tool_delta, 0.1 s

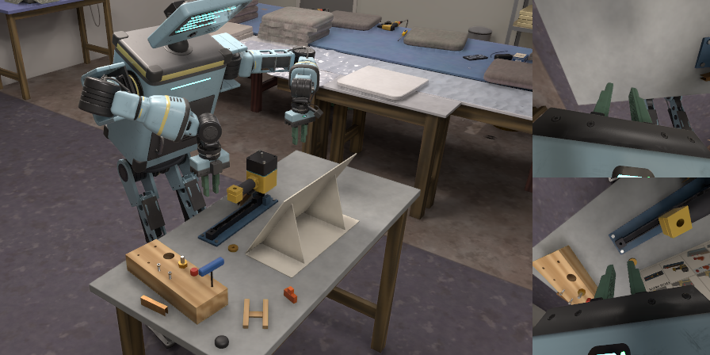R -153 857 1468, 0 100 0, 80 -1 60, 22. L 142 896 1927, 1 100 0, -82 0 -58, 29. Base. Camera 1042, 1 48 88, 100 -2 0

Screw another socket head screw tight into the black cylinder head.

R482459509501500482500 L500500500500500500500 B500500500
